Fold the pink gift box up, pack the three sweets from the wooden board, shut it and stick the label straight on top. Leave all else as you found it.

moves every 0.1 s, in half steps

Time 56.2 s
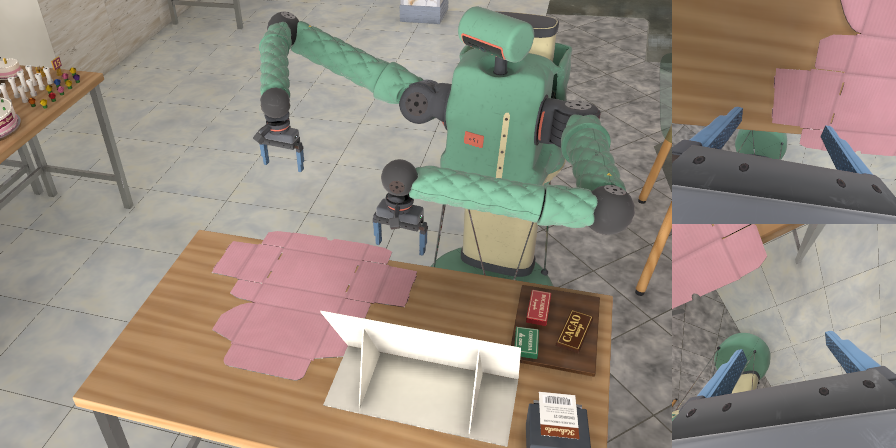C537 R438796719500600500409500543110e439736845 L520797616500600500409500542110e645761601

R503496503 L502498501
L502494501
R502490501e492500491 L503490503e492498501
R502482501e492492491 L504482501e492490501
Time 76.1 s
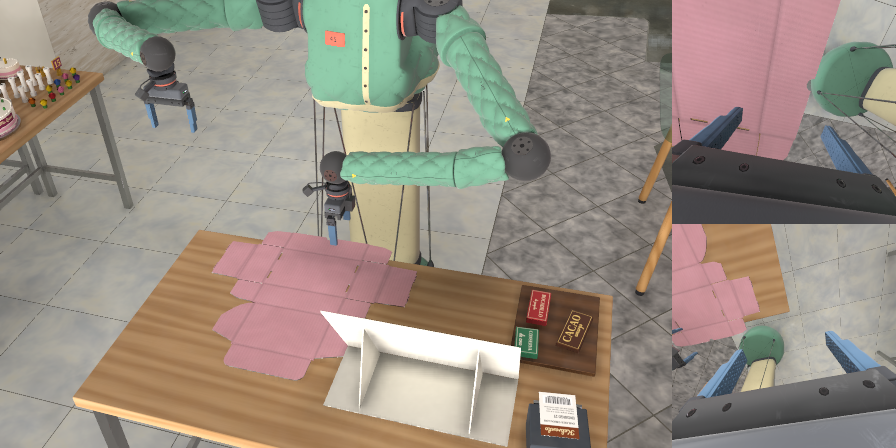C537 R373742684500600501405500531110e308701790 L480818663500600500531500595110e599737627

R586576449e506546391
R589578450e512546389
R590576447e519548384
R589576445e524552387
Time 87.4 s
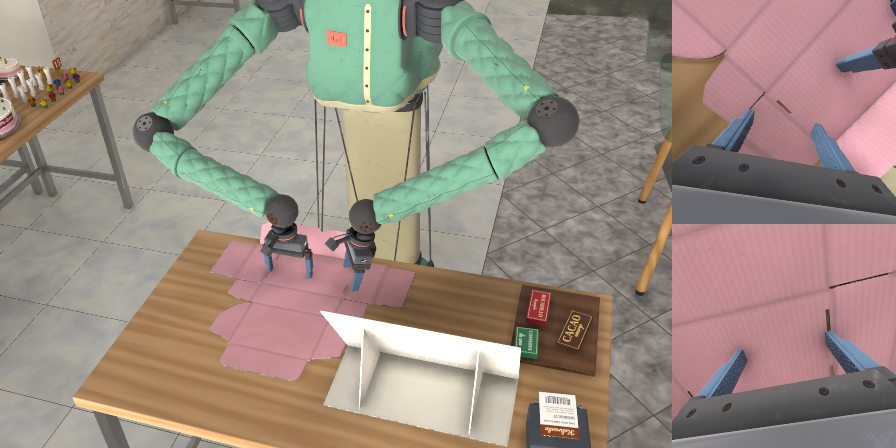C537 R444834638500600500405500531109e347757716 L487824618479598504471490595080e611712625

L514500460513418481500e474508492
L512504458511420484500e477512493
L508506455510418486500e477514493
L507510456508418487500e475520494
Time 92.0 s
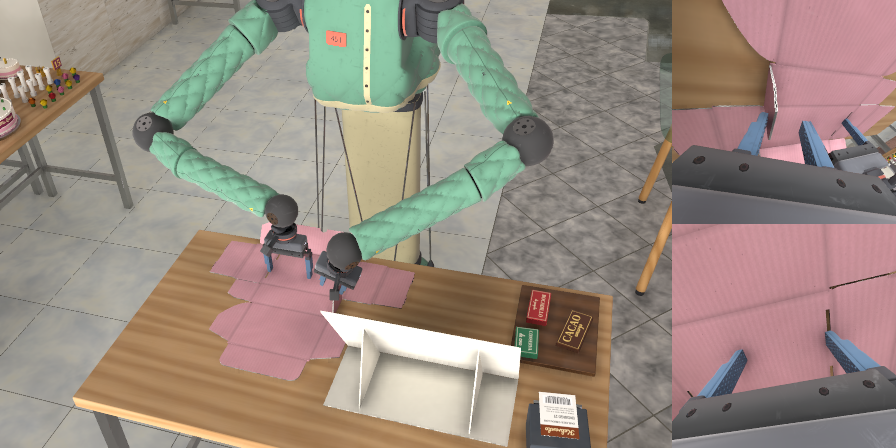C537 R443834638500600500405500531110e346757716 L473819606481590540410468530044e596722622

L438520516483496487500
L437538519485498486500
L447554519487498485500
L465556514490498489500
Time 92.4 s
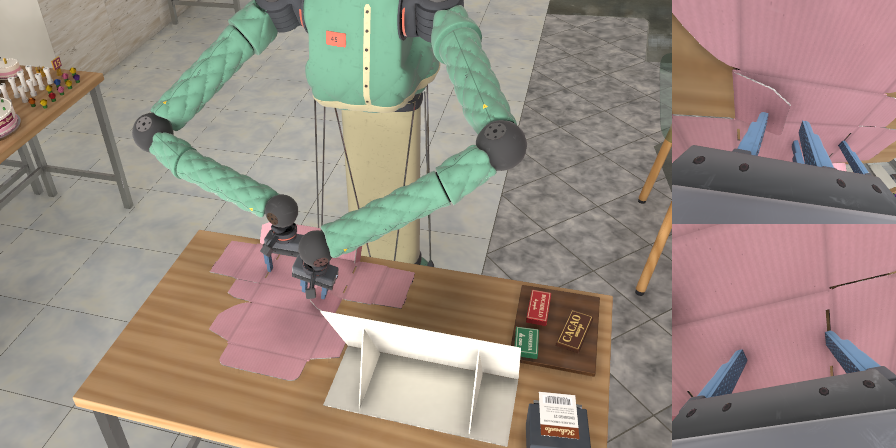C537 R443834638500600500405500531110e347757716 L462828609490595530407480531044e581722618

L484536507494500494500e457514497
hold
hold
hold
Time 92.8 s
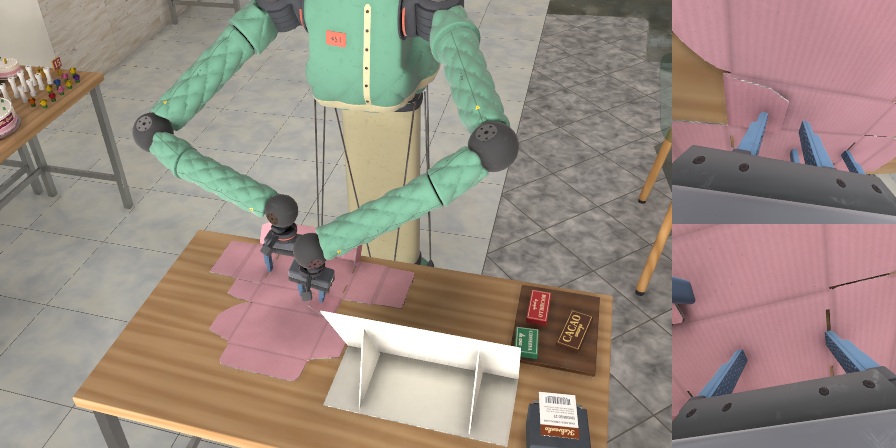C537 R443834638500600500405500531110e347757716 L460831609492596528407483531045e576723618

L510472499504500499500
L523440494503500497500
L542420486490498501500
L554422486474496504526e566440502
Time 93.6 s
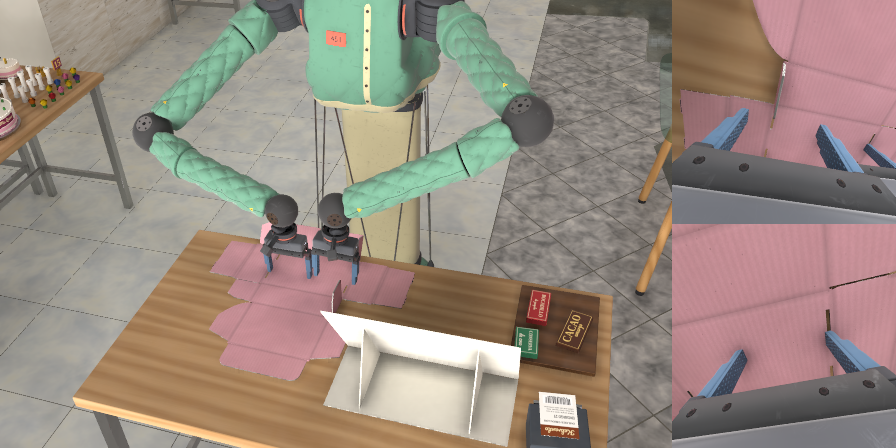C537 R443834638500600500405500531110e347756716 L479817613494600493405496532100e594707619

L556514587453498503500e538514513
L540512596463500508500e530534513
L536512602467500509500e528546514
L531514595470500510500e518554515
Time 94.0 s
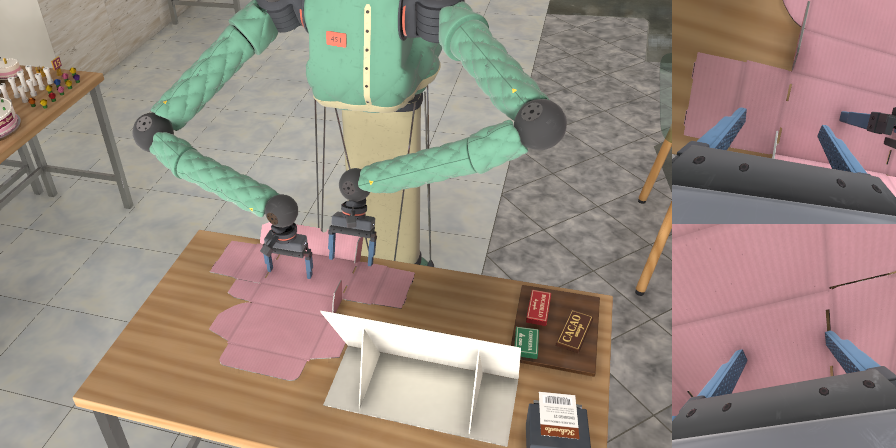C537 R443834638500600500405500531110e346757716 L488820633489593465405500532100e603712622

L522540573477500507500e504564513
L509560535487500504500e488558508
L497550497
L487520466
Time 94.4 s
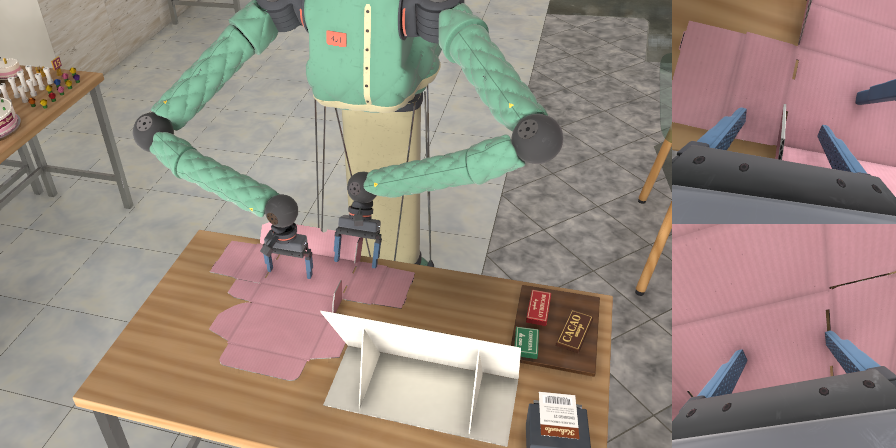C537 R443834638500600500405500531110e347757716 L490830638486589457405500532100e602723624

L483508453
L483508453e487494494
L486512456e483494493
L488514464e484500495
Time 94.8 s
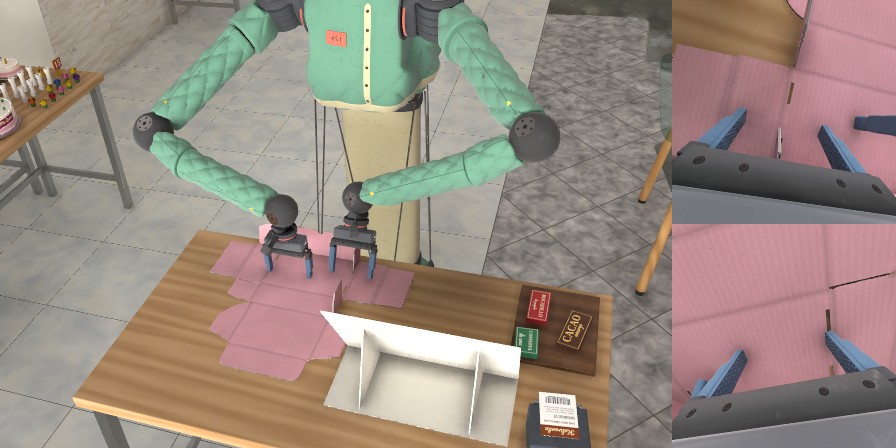C537 R443834638500600500405500531110e347757716 L486831628486590458405500532100e601721623

L491514473e486504496
L495512485
L498512492
R500516506 L499514498
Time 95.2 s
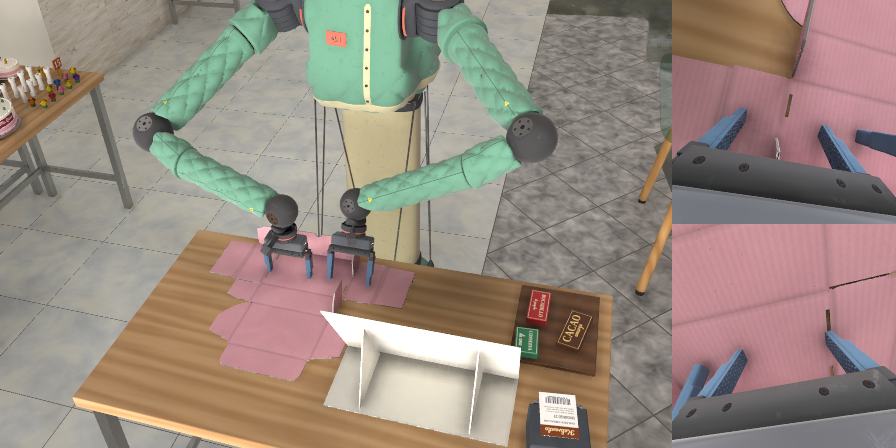C537 R443834638500600500405500531110e347757716 L485833625486590459405500532100e599721623

R499494504 L501518502
R501466504500500500470e497484490 L501520504
R500422506e487466487 L501522504
R492394515e477456495
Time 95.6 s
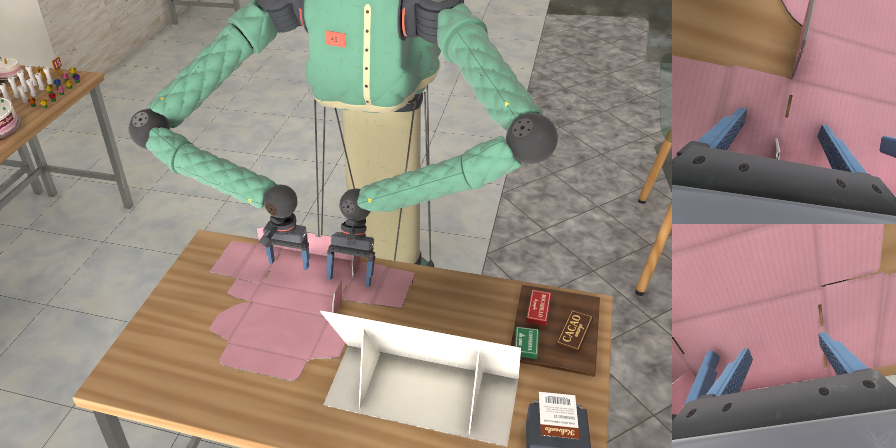C537 R443824639500600500405500532083e345753715 L485833625486590459405500532100e599721623

R470406543
R448428572
R434452587
R429462593
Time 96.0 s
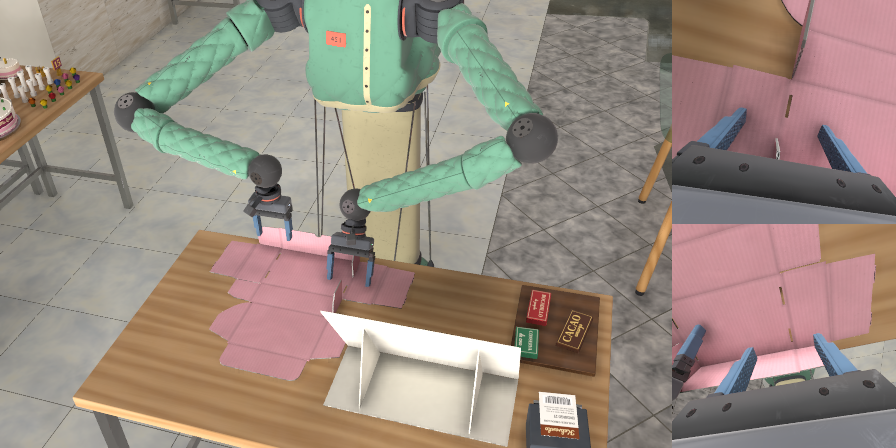C537 R432810654500600499405500531080e333745726 L485833625486590459405500532100e599721623

R429472597e440462593
R434484600e444462598
R438504600
R446528593
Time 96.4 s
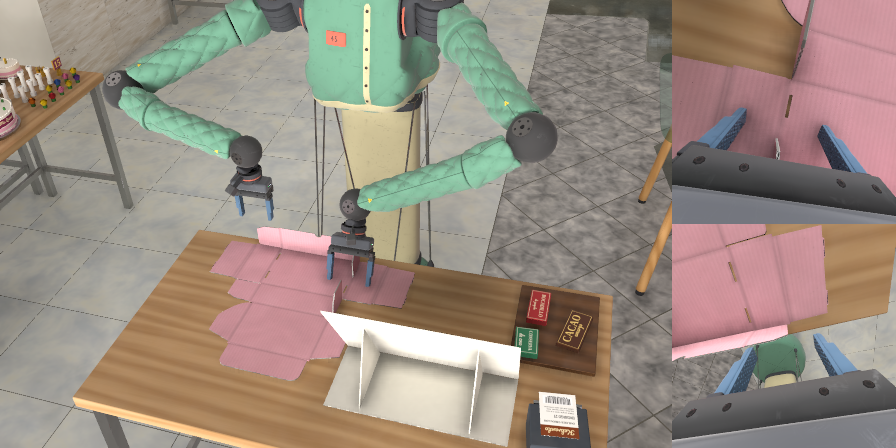C537 R418809675500600499405500531080e321737748 L485833625486590459405500532100e599721623

R462562563
R481586532
R494578506
R500550500e510518491
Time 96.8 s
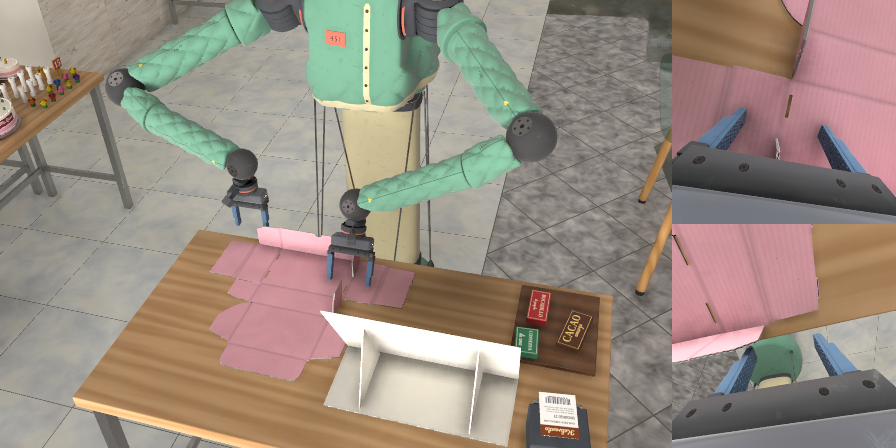C537 R414825681500600500405500531080e319741759 L485833625486590459405500532100e599721623

R502522499
R502504499
hold
hold
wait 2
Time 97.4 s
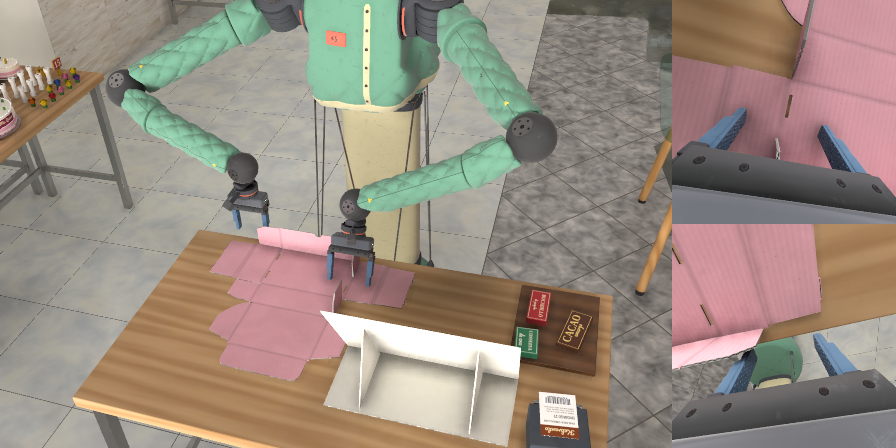C537 R414826681500600500405500531080e320741758 L485833625486590459405500532100e599721623

R504498499
hold
hold
hold
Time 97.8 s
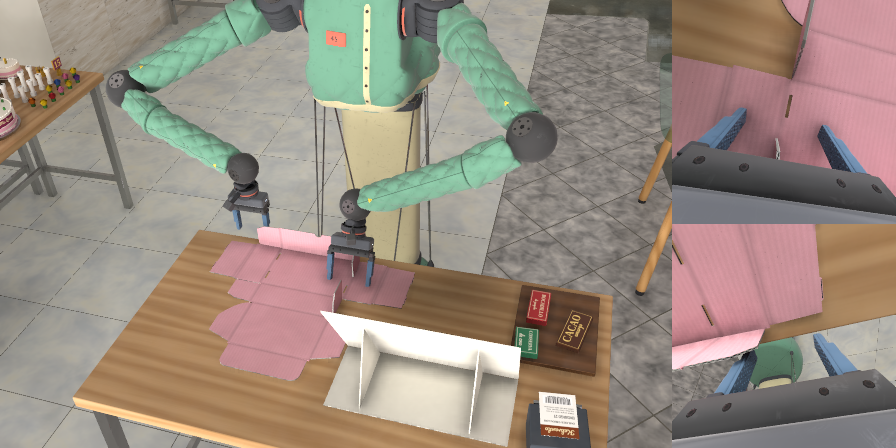C537 R414826680500600500405500531080e320741758 L485833625486590459405500532100e599721623

R496498482500502500500
R492498463
R492498444
R497498434
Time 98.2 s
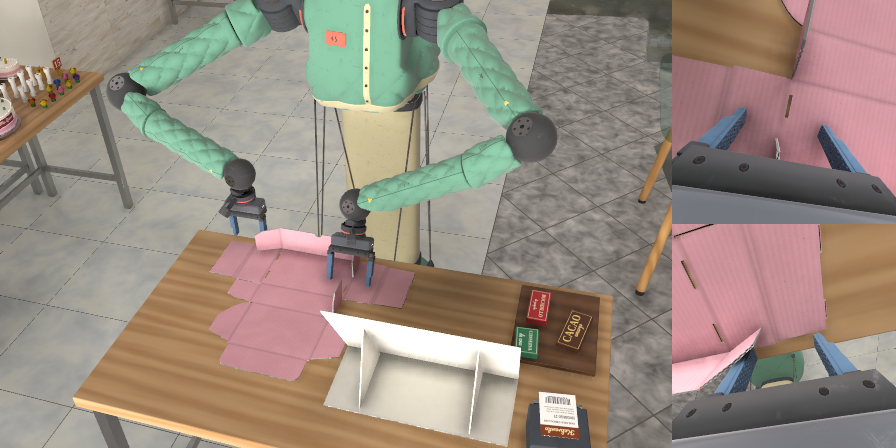C537 R413826673500600500405500532080e321742754 L485833625486590459405500532100e599721623

R519498429
R538498431e534518424
R557500448
R562500469
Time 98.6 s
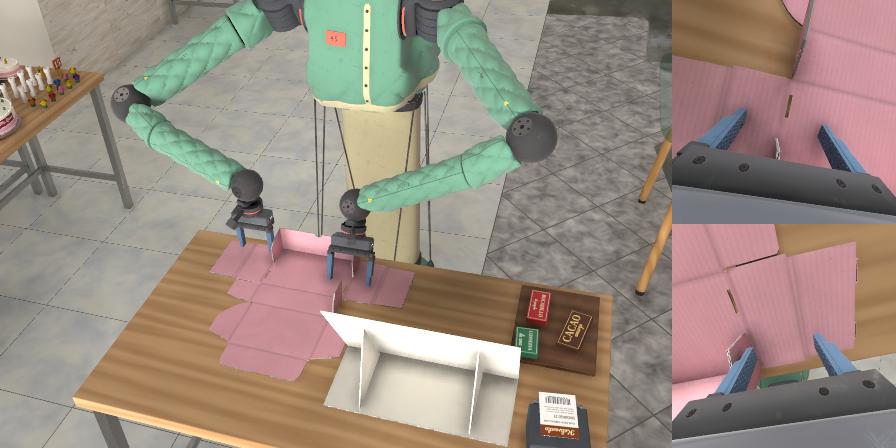C537 R419827659500600500405500532079e327745741 L485833625486590459405500532100e599721623

R568504490
R570504507
R561504526
R547502533e516516484
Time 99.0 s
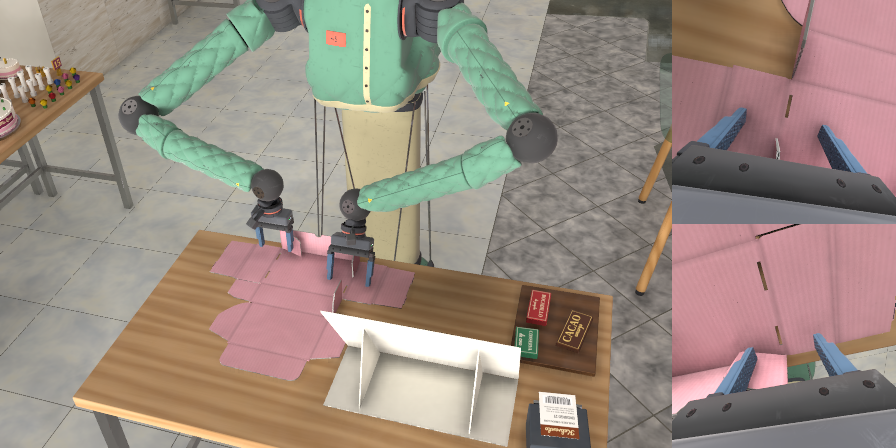C537 R434828661500600500405500532079e333752734 L485833625486590459405500532100e599721623

R527502525
R507500508
R484496489 L503522501
R463492472
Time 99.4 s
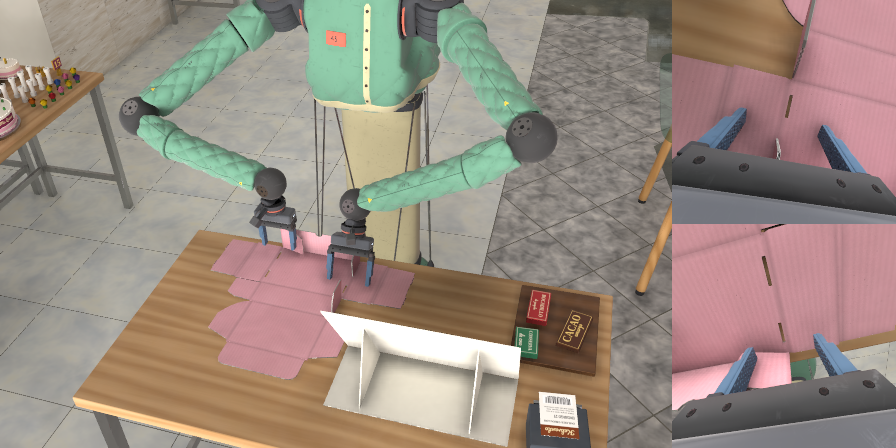C537 R434828661500600500405500532080e333752733 L485833625486590459405500532100e599721623

R443486473
R434484478
R440490457499500498500
R452500430499500496500e502486480
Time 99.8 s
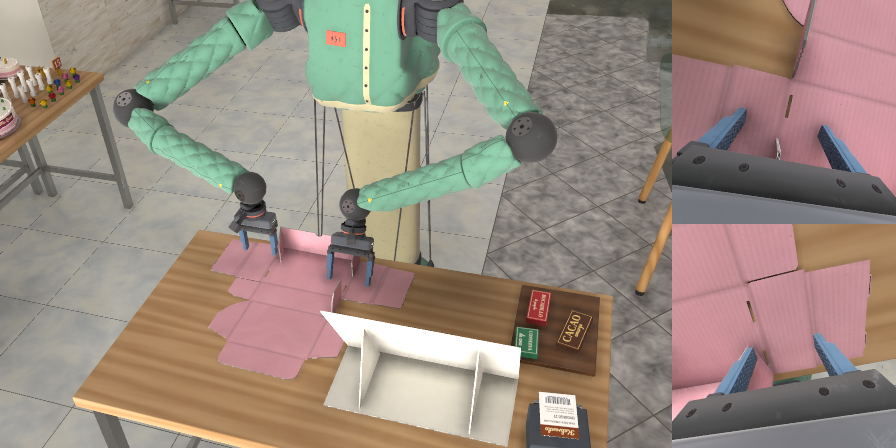C537 R421826652501600500405501532080e329747736 L485833625486590459405500532100e599721623

R461502412498500494500e510490467
R461500407498500494500e514496466
R460506410496500495500e519502467
R466512423497500497500e520506466
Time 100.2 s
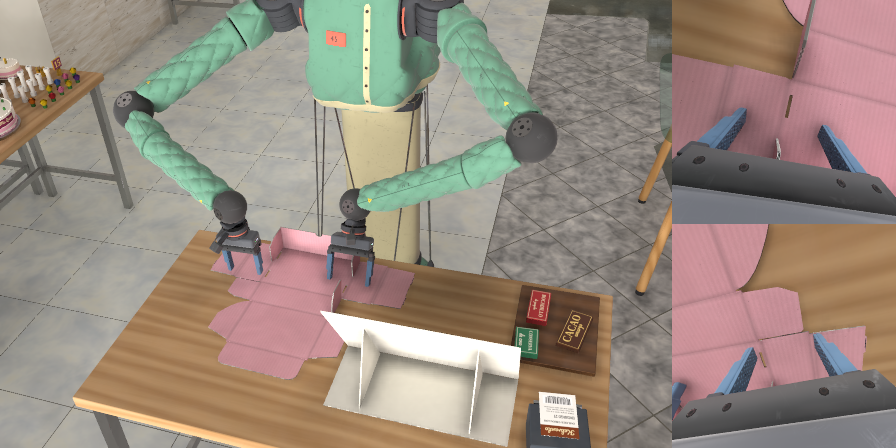C537 R412828633505600499405506532080e331746730 L485833625486590459405500532100e599721623

R484526451e520514472
R501536477e521522481
R511532494e517518486
R511516496e515514487
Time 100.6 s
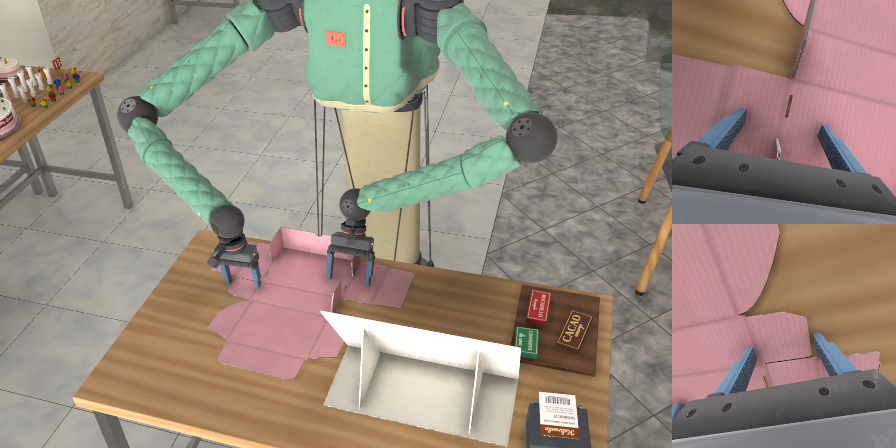C537 R412834628506600498406506532080e335748727 L485833625486590459405500532100e599721623

R512506498e513510487
R514500498
R512500498499500498500
hold
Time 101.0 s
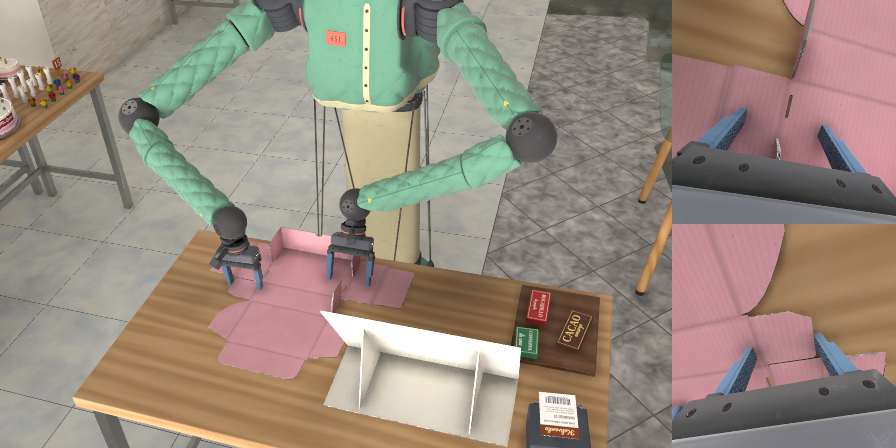C537 R413834627505600498406506532081e336749726 L485833625486590459405500532100e599721623

hold
R509498501499502498500
R511494501
R511488501
R511482501
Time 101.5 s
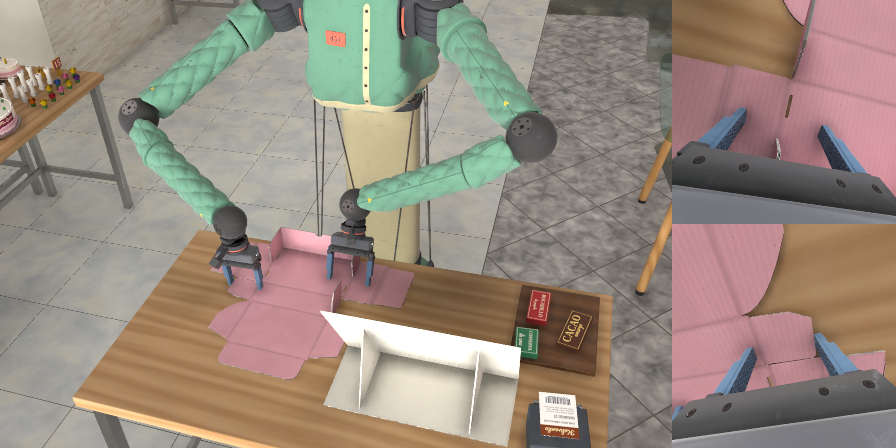C537 R413834627505600498406505533081e336749726 L485833625486590459405500532100e599721623

R513476500
R515474499
R518470498
R520468498
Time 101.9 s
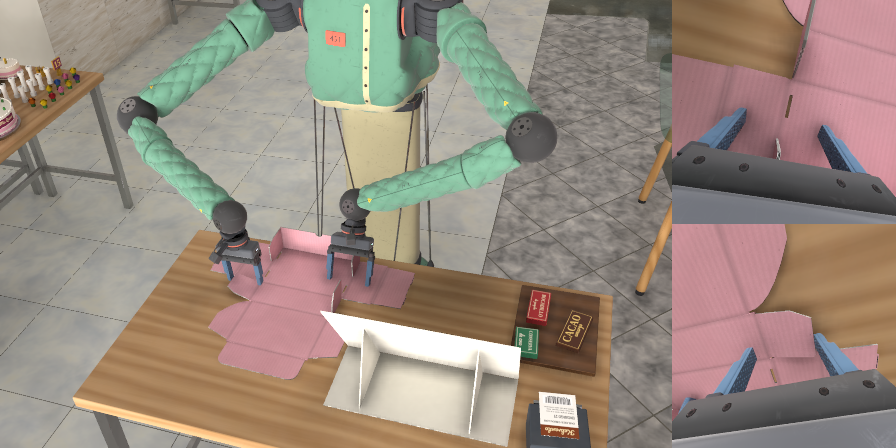C537 R414830627505600498406505533081e335747725 L485833625486590459405500532100e599721623

R524470496
R526472496
R526476496
R524484496
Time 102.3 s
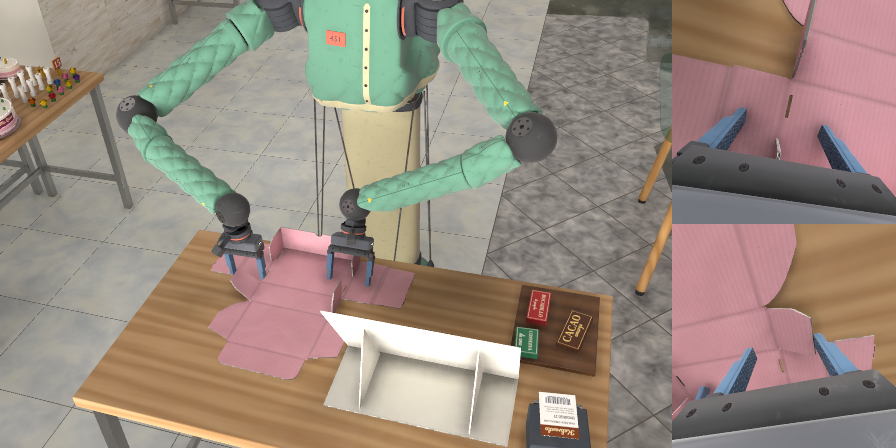C537 R416823626505600498406505533081e336746723 L485833625486590459405500532100e599721623

R516486503499500492500
R506490511501500485500
R483500514503498472500e480504536
R463510510505498458500
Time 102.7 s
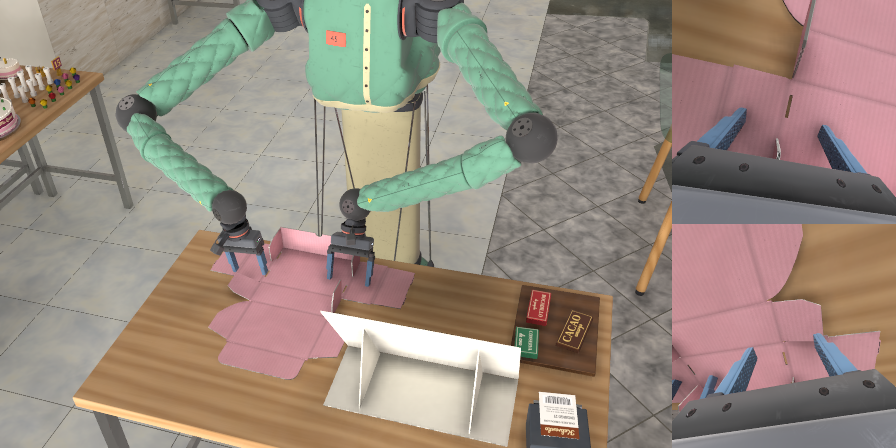C537 R418821627511599499406511533080e334746726 L485833625486590459405500532100e599721623

R460524507508496455500
R473534500510494459500
R496528495508492466500
R513518496508492474500
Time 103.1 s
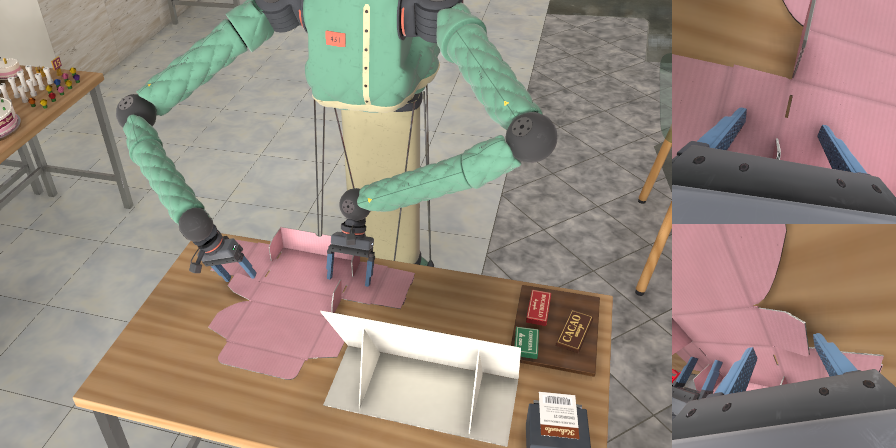C537 R411827627543590507413539531080e332751734 L485833625486590459405500532100e599721623

R522502495508494480500
R518492498510494486500
R513478500512494492500
R513468500512494498490
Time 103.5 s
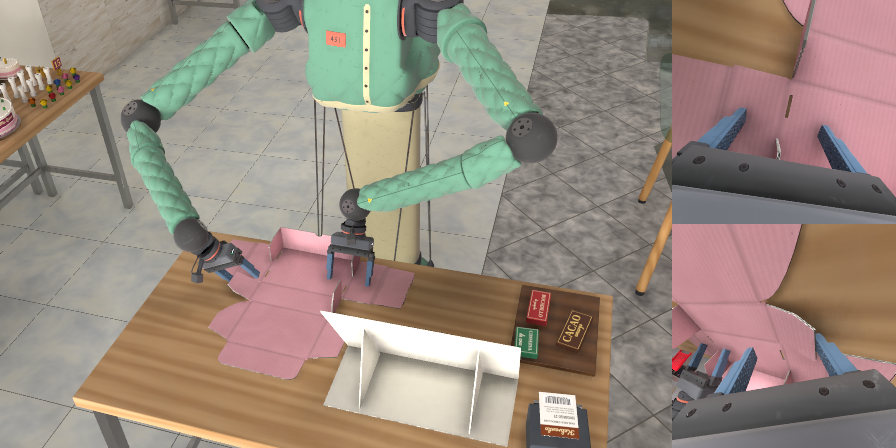C537 R414826626552584516417546530080e335753731 L485833625486590459405500532100e599721623

R518464498512494504500
R526464496511496509476
R537470492504500513500e519484454
R546480487497502518488e519486456
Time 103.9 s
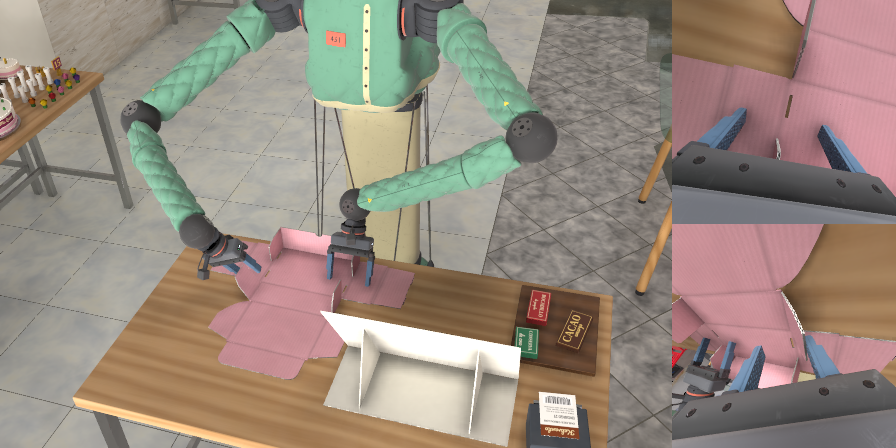C537 R420820625547585523414539531056e337750724 L485833625486590459405500532100e599721623

R550490479494504521500e526492451
R555502474494506521500e534498445
R560520472494504521500
R562540478496502520500
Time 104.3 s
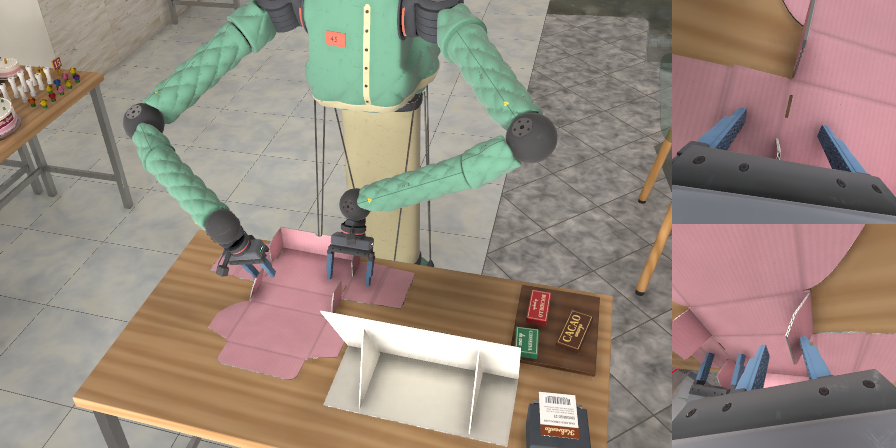C537 R431821620534592518409527533044e343749714 L485833625486590459405500532100e599721623

R549554484498502520500
R534556489499502515500
R517534494499500509500
R504506501501500502500
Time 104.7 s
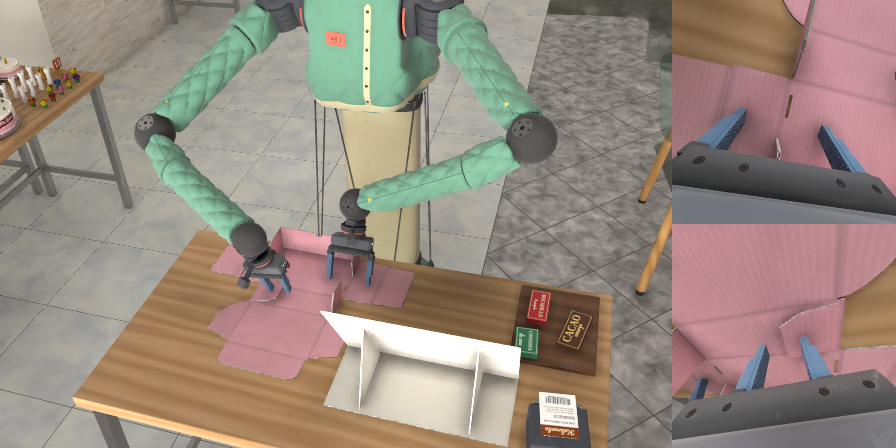C537 R439831617523596517407517533044e351752707 L485833625486590459405500532100e599721622

R490470508504500501500
R474444511511500501496
R455452511524498503500
R442480510539496504500e520480464
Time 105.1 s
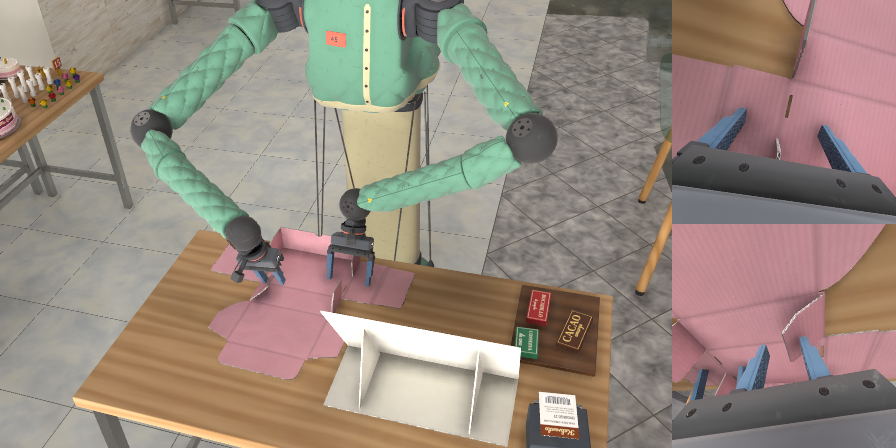C537 R433823619522594526407513534040e349749706 L485833625486590459405500532100e599721623

R439496507546496506500e532486456
R439496507549496503494e541494453
R461502517564498490500e562508444
R480506523577498477492e583504425
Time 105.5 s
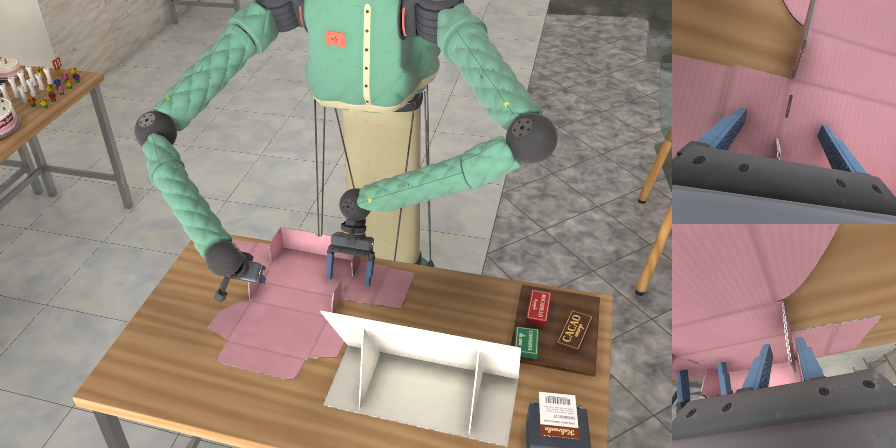C537 R423823620520581554406501534034e356747697 L485833625486590459405500532100e599721623

R495504518565498479500e580498430
R499496511542500486500e561496448
R502496512530500490500e552492453
R503498510529500491500e557478448
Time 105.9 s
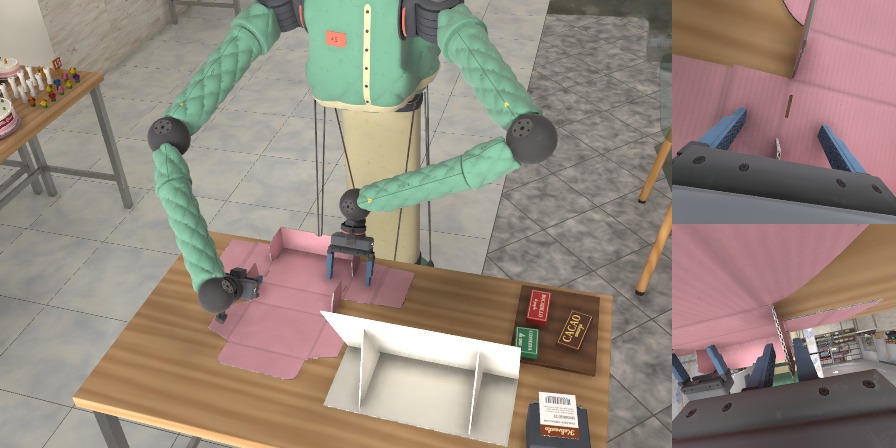C537 R421824623530548582406500534026e367745687 L485833625486590459405500532100e599721623

R501498508525500492474e559458436
R499496503515500495500e550466452
hold
hold
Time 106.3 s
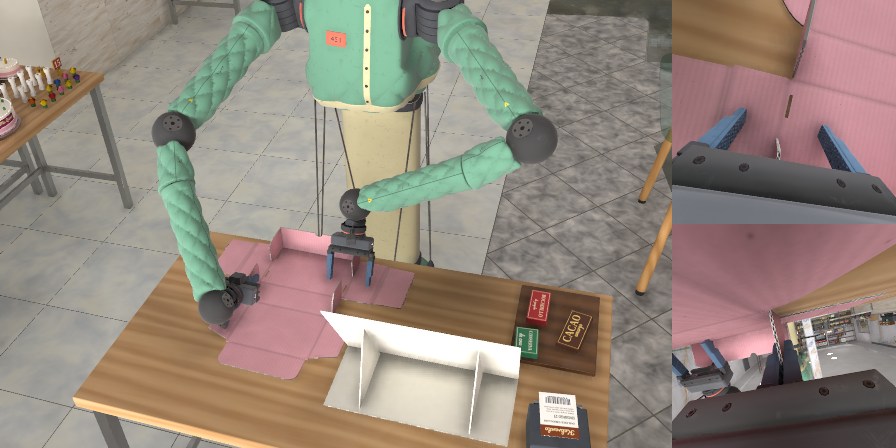C537 R421824625532534588406499534002e373737679 L485833625486590459405500532100e599721623

R499496503498500501500
R502494508481500506500
R505490515462500512500
R506488525444500521500e419430535
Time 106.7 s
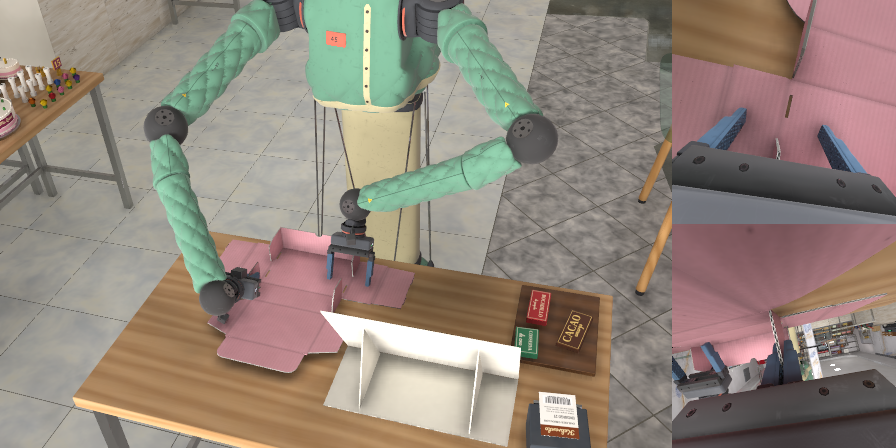C537 R422823626529547583406500533002e366731682 L485833625486590459405500532100e599721623

R509490533430500525500e411418544
R511496539420500531500e407414558
R512502538418500531500e421426560
R512508536421498528500e442444548
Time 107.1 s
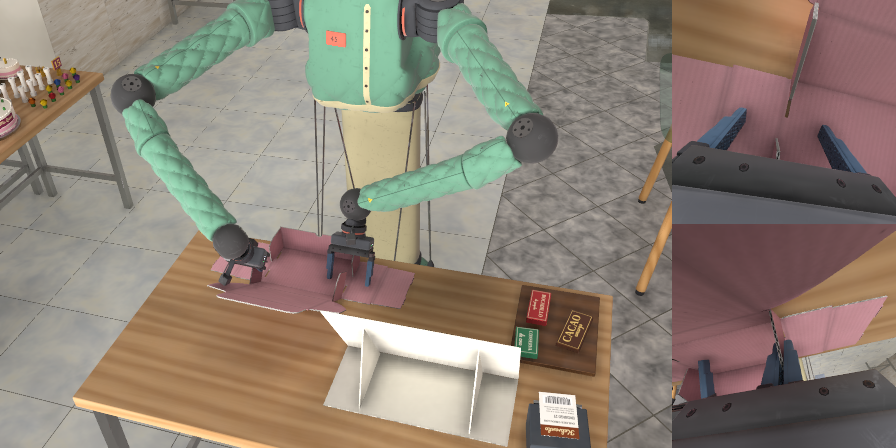C537 R424822632518584551406499534002e346712694 L485833625485590459406500533100e599721623

R511512534426498526500e461446534
R510516530434498524500e483460514
R511518526440498522500e490484509
R509520522445498520500e496514508
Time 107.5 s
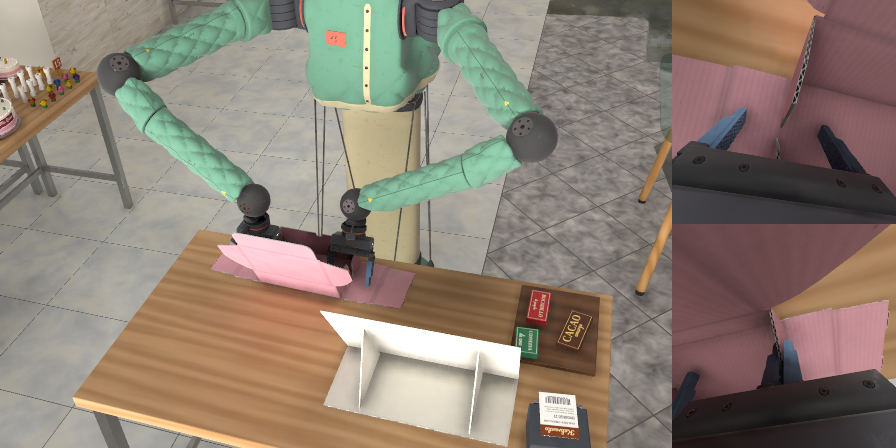C537 R426825638497600493406500535002e339703701 L485833625485590459406500533100e599721623

R509522520453498517500e498534507
R508520516461498515500
R507518515472500511500
R505512509485500505500
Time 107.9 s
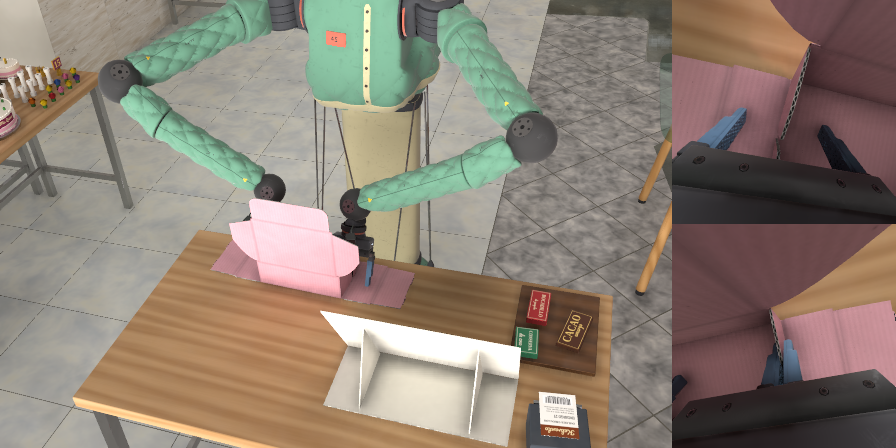C537 R427828641487592464406500534002e337710703 L485833625486590459406500533100e599721623

R504508507496500501500
hold
hold
R504508505500500500500
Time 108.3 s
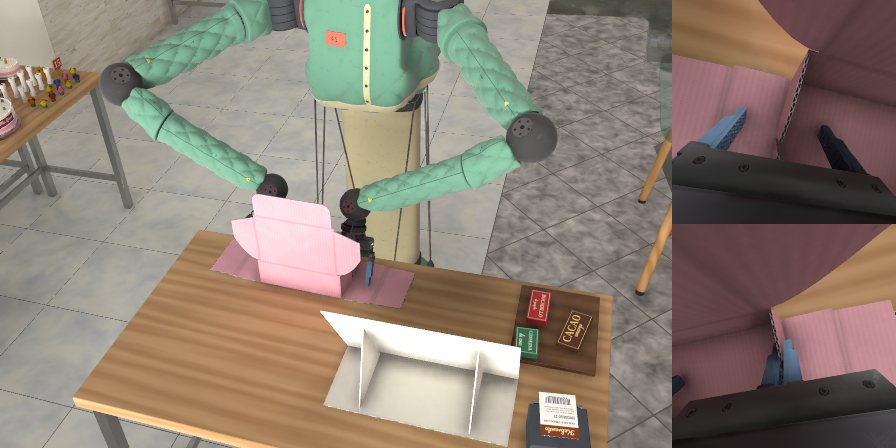C537 R427828641485590459406500534002e337711704 L485833625486590459406500533100e599721623

R504508507496500501500
hold
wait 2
R501502504502500499500 L504516501
R500498500506500498500 L504512501496496501460
